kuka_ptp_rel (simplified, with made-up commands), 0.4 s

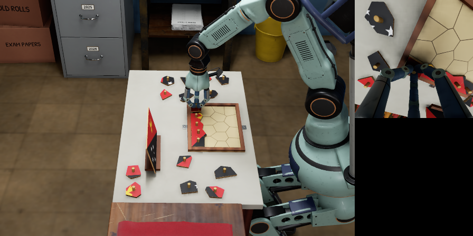R joints 20 10 115 7 42 -111, 402 -139 37, 0 0 -100, 6 100 0, 4, tips 0 -10 146, 8 5 146, -9 6 146. Torso joints 22. Base. Camera 486 1253 1178, -1 -75 -66, -100 0 1

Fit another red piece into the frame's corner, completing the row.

PTP_REL {A1 -0.07, A2 0.70, A3 0.26, A4 0.11, A5 -0.98, A6 -0.34}
GRIP(0.0)
